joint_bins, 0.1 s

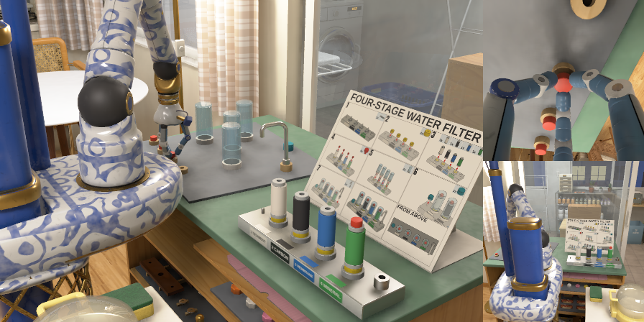R joints -49 37 -4 115 6 29 -117, 349 299 43, -1 0 -100, -93 38 1, 16, tips 0 -16 146, 14 8 146, -14 8 146. Torso joints 535. Base. Camera -338 -1121 659, 51 77 -38, 83 -55 -1

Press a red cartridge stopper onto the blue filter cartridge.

128 128 128 128 128 128 128 3 128 128 128 128 128 128 128 128 128 128 128 128 128
